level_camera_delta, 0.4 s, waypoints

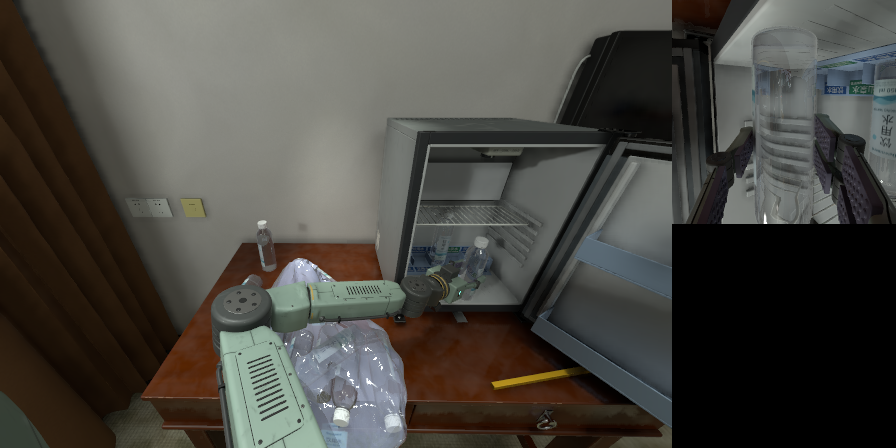R 380 446 524, 84 17 52, -53 0 85, 53. Base. Camera 585, 0 48 88, 100 0 0

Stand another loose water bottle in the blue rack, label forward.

R500502500500500501515 B500500500
